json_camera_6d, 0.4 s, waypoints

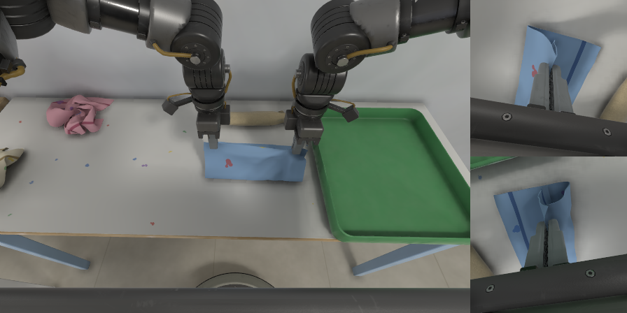R 158 -21 584, -1 63 77, -2 77 -63, 2. L -56 -35 591, 0 63 77, 2 -77 63, 2. Base. Head 0 55. Camera 566, 0 -57 -82
{"right": {"position": [0.158, -0.021, 0.584], "rotation": [1.000, 0.021, -0.007, -0.021, 0.774, -0.633], "gripper": 0.002}, "left": {"position": [-0.056, -0.035, 0.591], "rotation": [-1.000, -0.013, 0.016, 0.020, -0.774, 0.633], "gripper": 0.002}, "base": [0.000, 0.000, 0.000], "head": [0.001, 0.959]}

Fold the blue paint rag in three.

{"right": {"position": [0.158, -0.036, 0.604], "rotation": [1.000, 0.022, -0.008, -0.021, 0.716, -0.698], "gripper": 0.003}, "left": {"position": [-0.056, -0.050, 0.612], "rotation": [-1.000, -0.016, 0.013, 0.021, -0.719, 0.694], "gripper": 0.003}, "base": [0.000, 0.000, 0.000], "head": [0.002, 0.959]}
